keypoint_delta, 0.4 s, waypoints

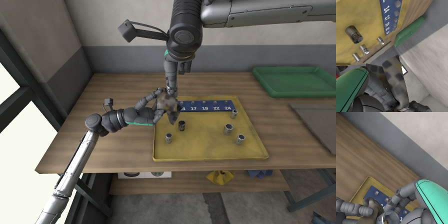R 11 258 376, -1 100 -2, -2 2 100, 24, tips 13 25 124, 24 63 125, 6 64 125, -10 43 56, -22 42 51. L -19 294 379, 65 -74 17, -71 -68 -19, 0, tips 13 -36 125, 19 -51 126, 3 -49 125, -12 -47 122, -28 -49 109. Base. Head -1 39. Camera 489, 0 70 71, 100 0 0

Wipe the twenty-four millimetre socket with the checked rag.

R500500498479500528524499481t504528491i498486495m500487495r500500500l500500500 L504500486493499517492499521t503478492i501512496m501505498l500499500 B500500500 E500499
